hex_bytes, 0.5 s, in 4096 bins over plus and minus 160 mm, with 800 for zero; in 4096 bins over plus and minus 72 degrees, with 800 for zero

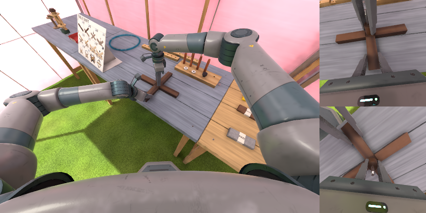R -10 538 564, 0 100 0, -19 0 98, 33. L -77 561 470, 37 76 52, 81 0 -58, 40. Base. Camera 583, 0 83 56, 100 0 0

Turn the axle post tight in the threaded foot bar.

7F57FD80F7FB803E35D22800800800800800800C4F800800800
